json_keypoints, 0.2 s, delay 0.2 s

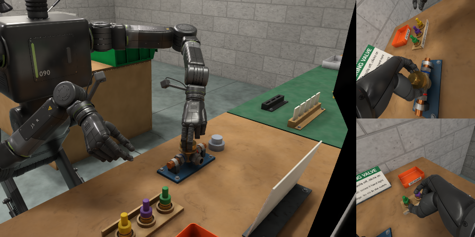R 499 -47 161, 54 54 -64, 71 -71 0, 19, tips 15 23 124, 15 70 125, 6 44 75, -10 40 66, -22 39 59. L 489 203 87, 0 0 -100, -59 80 0, 45, tips 15 -16 124, 25 -76 125, 6 -77 125, -10 -43 56, -22 -42 50. Base. Camera 1042 -486 563, -60 69 -40, 75 66 2
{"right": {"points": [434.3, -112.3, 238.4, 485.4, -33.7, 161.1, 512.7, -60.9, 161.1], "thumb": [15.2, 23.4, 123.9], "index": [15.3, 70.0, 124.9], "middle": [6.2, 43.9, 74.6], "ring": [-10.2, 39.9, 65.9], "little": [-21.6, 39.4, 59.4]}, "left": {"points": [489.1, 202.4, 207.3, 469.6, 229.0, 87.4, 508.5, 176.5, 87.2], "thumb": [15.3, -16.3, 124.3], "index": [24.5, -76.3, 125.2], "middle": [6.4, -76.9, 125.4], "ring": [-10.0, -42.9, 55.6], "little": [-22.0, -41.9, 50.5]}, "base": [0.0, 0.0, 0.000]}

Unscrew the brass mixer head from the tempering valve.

{"right": {"points": [434.1, -112.5, 238.2, 485.3, -33.8, 161.0, 512.8, -61.3, 161.0], "thumb": [15.3, 23.1, 123.9], "index": [15.1, 70.0, 124.9], "middle": [6.1, 43.2, 74.1], "ring": [-10.4, 40.2, 66.6], "little": [-21.4, 39.5, 59.3]}, "left": {"points": [489.3, 203.2, 208.6, 465.9, 214.3, 88.7, 512.1, 193.8, 88.4], "thumb": [18.6, -56.1, 111.3], "index": [21.8, -56.0, 120.5], "middle": [6.1, -57.1, 119.0], "ring": [-10.2, -43.3, 55.5], "little": [-21.4, -41.5, 50.6]}, "base": [-0.1, 0.1, 0.000]}
